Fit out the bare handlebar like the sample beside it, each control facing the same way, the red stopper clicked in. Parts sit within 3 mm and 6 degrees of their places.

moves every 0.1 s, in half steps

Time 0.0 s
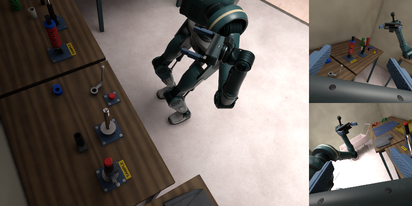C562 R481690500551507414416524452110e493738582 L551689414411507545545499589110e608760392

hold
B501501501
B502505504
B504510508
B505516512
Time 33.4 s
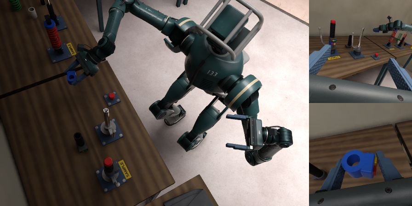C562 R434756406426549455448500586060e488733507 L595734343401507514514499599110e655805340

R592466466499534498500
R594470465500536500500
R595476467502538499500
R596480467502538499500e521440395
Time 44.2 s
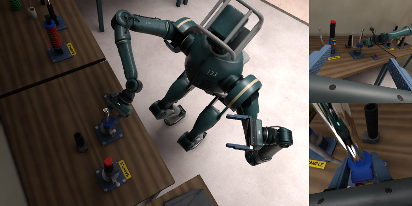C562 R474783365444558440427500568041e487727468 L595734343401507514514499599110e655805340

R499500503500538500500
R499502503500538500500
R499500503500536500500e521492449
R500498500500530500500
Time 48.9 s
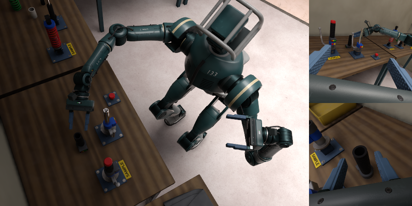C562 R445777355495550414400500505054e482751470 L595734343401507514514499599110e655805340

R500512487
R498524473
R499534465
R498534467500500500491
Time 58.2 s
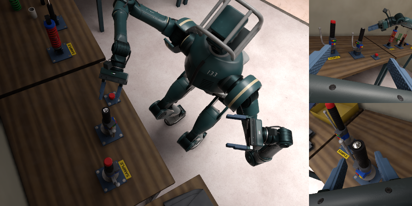C562 R477748376477555420404500528054e488724495 L595734343401507514514499599110e656805340

R510502486503538497500
R508506485503538497500
R507508483502538499500
R503512482502536499500
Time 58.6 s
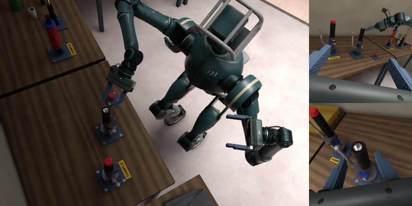C562 R479749373457556430415500553054e491716486 L595734343401507514514499599110e655805340

R501516485501530497500
R498518488501524497500
R498512494500514500500
hold
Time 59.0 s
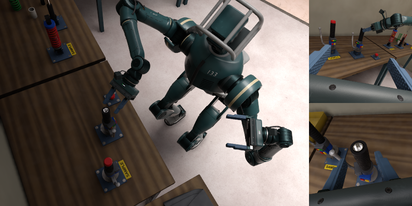C562 R479752370446557438425500566054e493714477 L595734343401507514514499599110e655805340

hold
hold
R493514492e499500492
R486528482e497506484
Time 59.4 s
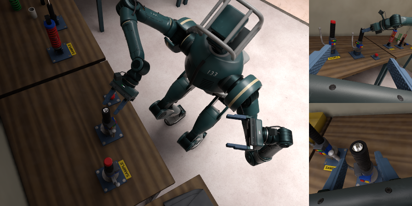C562 R478754369445557439425500567054e493714477 L595734343401507514514499599110e655805340

R480538477502500499500
R478538478502500499491
R481530481
R487522485
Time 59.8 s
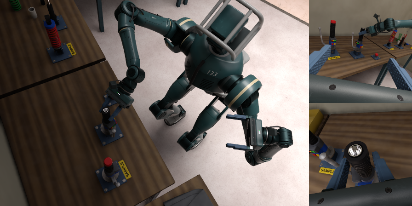C562 R474761365445558439426500567045e491717472 L595734343401507514514499599110e655805340

R494512494
R497506499
hold
R500500500500500500460
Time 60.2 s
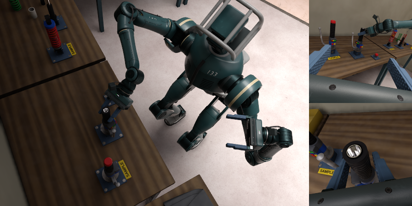C562 R473762364445558439425500567043e491718471 L595734343401507514514499599110e655805340

R500500500500500500460
R500500500500500500461
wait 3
R500496500
R500494500500498500500
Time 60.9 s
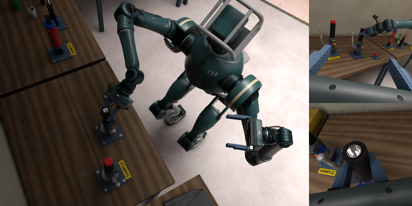C562 R473762364445558439425500567032e491718471 L595734343401507514514499599110e655805340

R502494499500490500500
R502496499500482500500
R502498499499472498500
R503500497499466498500e490512533
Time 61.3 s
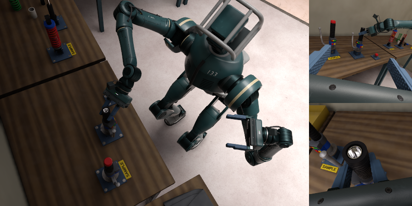C562 R474761364451558435420500560032e489720475 L595734343401507514514499599110e655805340

R501500497498464501500
R502498499498464501500
R502500499500464500500
R504500499500464500500
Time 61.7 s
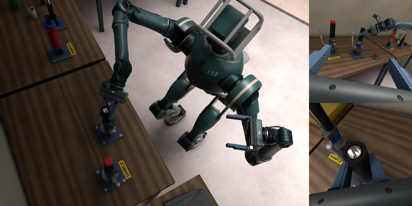C562 R474761364473558423406500533032e487723481 L595734343401507514514499599110e655805340

R502498499500464500500
R502498499500464500500
R502498499500464500500
R502500499500464500500
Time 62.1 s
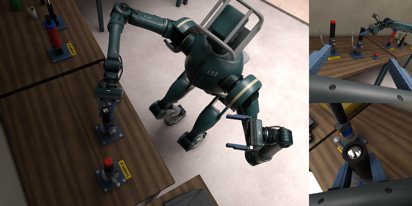C562 R475761363491558419401501511032e484731483 L595734343401507514514499599110e655805340

R502500499499464503500
R502500499499464503500
R502500499500464500500
R502500499500464500500
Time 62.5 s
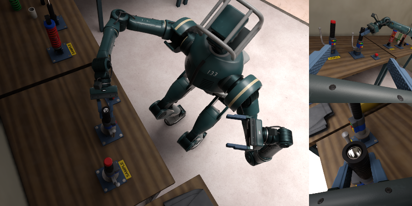C562 R476761363516558420402500481032e482740480 L595734343401507514514499599110e655805340

R500500500500464500500
R500500500500466500500
R500500500500472500500
R500500500500478500500
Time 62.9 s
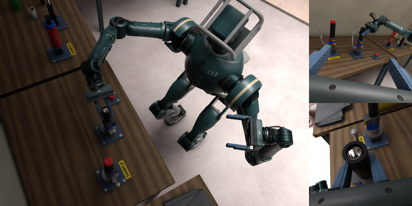C562 R477761364535558426410501457032e482744474 L595734343401507514514499599110e655805340

R498504501
R497506499
R497506499501500502500
hold
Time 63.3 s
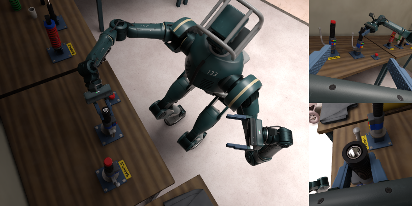C562 R477761364539557428412501452032e482745472 L595734343401507514514499599110e655805340

hold
hold
R500500500500500500500
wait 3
R500500500500500500516
hold
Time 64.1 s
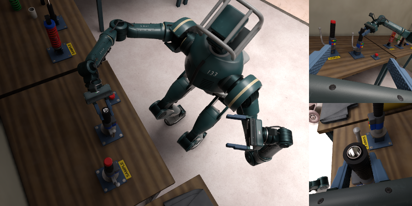C562 R477761364540557428412500452039e482745472 L595734343401507514514499599110e655805340

hold
hold
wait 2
R493494511501502502500
R484484522
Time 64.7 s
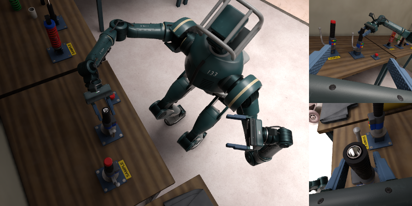C562 R476761364539558428412500452048e482745472 L595734343401507514514499599110e655805340

R478474535
R479472538
R479480545
R482494550500502500500
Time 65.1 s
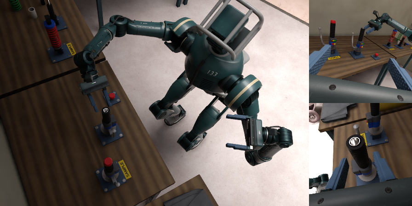C562 R472756371538558428412500453048e481744478 L595734343401507514514499599110e655805340

R485520564500506500500
R490544575502510499500
R497560581502512499500
R502566584503514501500
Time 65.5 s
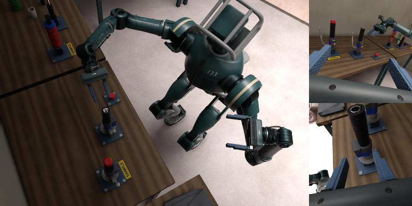C562 R470763387533558426409500459048e482748495 L595734343401507514514499599110e655805340

R507568582503512501500
R509570579502512499500
R511572579502512499500
R514570577502512499500
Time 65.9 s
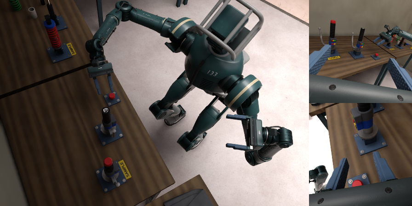C562 R472778404526559424405500468048e487754515 L595734343401507514514499599110e655805340

R515564571503512501500
R513558559503512501500
R508546544502508499500
R504532526502506499500
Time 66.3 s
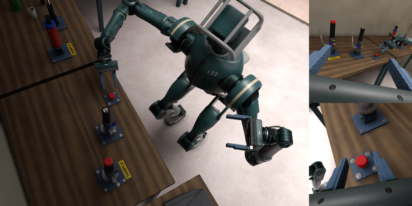C562 R474790417519560423403500476048e495756528 L595734343401507514514499599110e655805340

R502516512
hold
hold
hold
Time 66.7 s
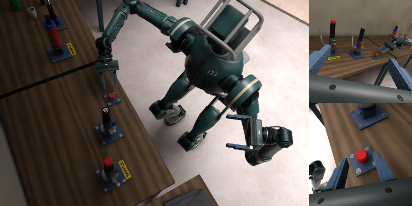C562 R475792419518561423403500477048e496757530 L595734343401507514514499599110e655805340

R502512487
R507524475497498499500
R509534468e482502476
R507534470500500500496
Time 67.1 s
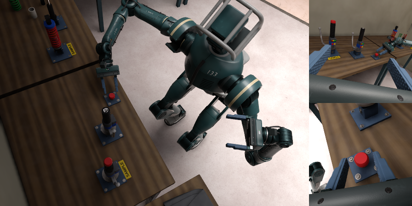C562 R476798414519560422403500476048e494757526 L595734343401507514514499599110e655805340

R505528475
R505524482500500500500
R503514491
hold
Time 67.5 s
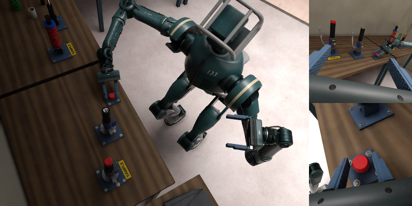C562 R477802411519560422403500476044e492758523 L595734343401507514514499599110e655805340

hold
R500498500500500500460
R500500500500500500460
R500500500500500500460
R500500500500500500467
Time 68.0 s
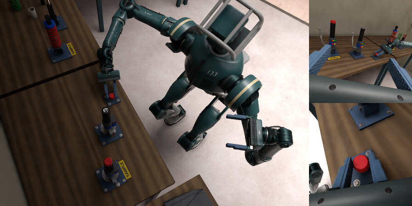C562 R477801411519560422403500476030e492758523 L595734343401507514514499599110e655805340

hold
hold
R500484500
R499464498
R498440494
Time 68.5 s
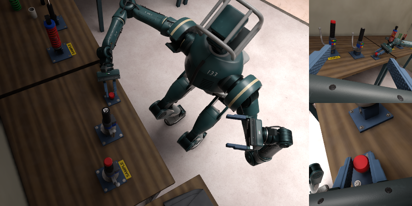C562 R477798410519560422403500476030e492757523 L595734343401507514514499599110e655805340

R498422486
R497410472
R495406459
R494408447
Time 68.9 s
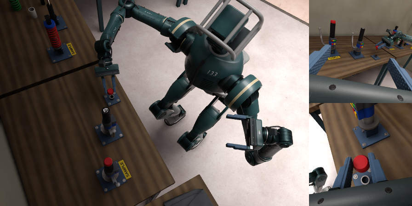C562 R476783406519560423403500476030e489754519 L595734343401507514514499599110e655805340

R496410442e475466443
R497412438e478462438
R497412438e483456434
R499416437
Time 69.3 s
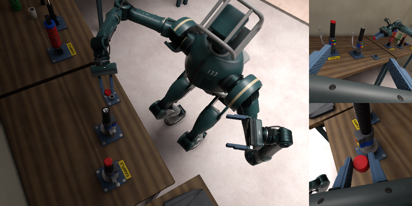C562 R475762392519560423403501476030e484746505 L595734343401507514514499599110e655805340

R501412439
R503420444498500501500
R503428451
R502446461
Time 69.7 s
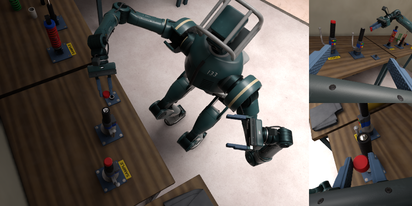C562 R475744380519560422403500476030e483738491 L595734343401507514514499599110e656805340

R504468473
R502484487
hold
R500500500
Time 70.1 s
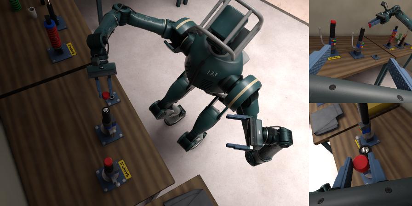C562 R475740377519560422403500476030e483735487 L595734343401507514514499599110e656805340

hold
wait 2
R499502485
R500502468
R501502451
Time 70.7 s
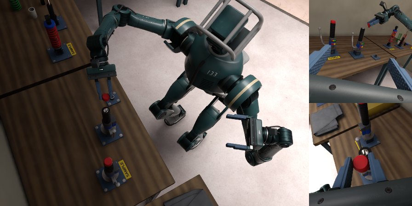C562 R475740374519560422403500476030e483735484 L595734343401507514514499599110e656805340

R501502445501500502500
R501508458
R500516475
R499520490
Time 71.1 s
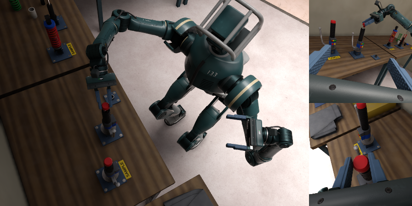C562 R476742365519560422403500476030e484734476 L595734343401507514514499599110e656805340

R499520498
R501520502
R501520502
R498522501
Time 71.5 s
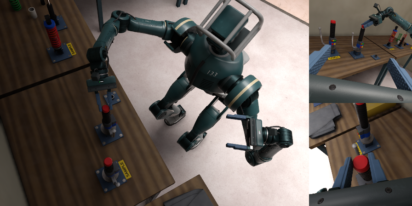C562 R476746365519560422403500476030e483737477 L595734343401507514514499599110e656805340

R498522501
R498526501502500499500
R498534501
R498536501
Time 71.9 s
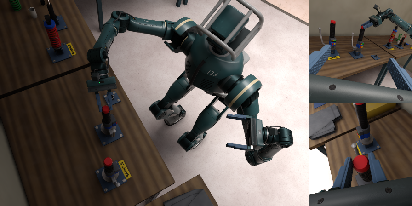C562 R476747365519558420403499476030e483738478 L595734343401507514514499599110e656805340

hold
hold
R498526501
R498518501
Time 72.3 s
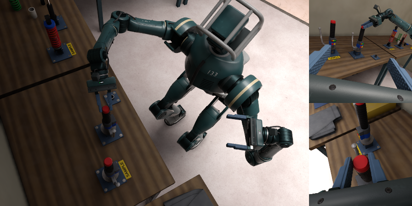C562 R476747365519557420403499476030e483738478 L595734343401507514514499599110e656805340

R499512503
R499508503506500500518
R499506503
hold
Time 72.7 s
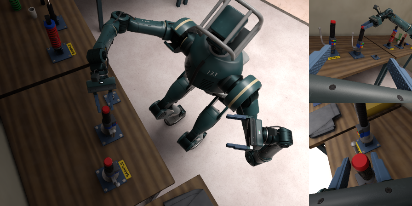C562 R476748365519560422403500476044e483738477 L595734343401507514514499599110e656805340

hold
hold
hold
hold
R497490511
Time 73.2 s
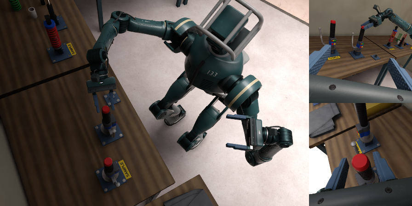C562 R476748365519560422403500476048e483737477 L595734343401507514514499599110e656805340

R494480527
R489468544e500486534
R486466555500500500512e502486544
R484474566
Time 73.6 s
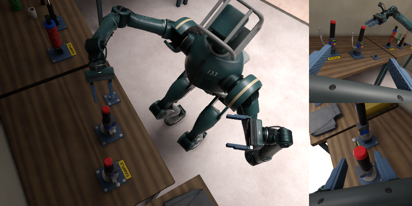C562 R473741375519560422403500476057e483735483 L595734343401507514514499599110e655805340

R483488571500500500513
R486492559
R490496541
R495500523
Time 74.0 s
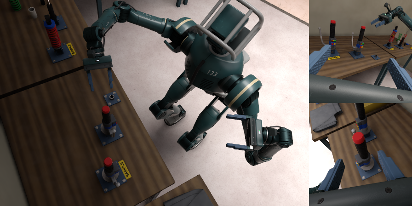C562 R471740385519560422403500477065e483737493 L595734343401507514514499599110e655805340

hold
hold
hold
hold
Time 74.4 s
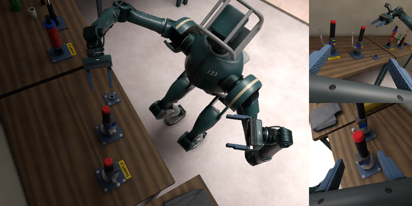C562 R470740386519560422403500476065e483737494 L595734343401507514514499599110e655805340

hold
hold
hold
hold
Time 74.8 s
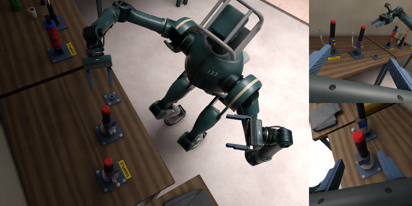C562 R470740386519560422403500476065e483737494 L595734343401507514514499599110e655805340

done
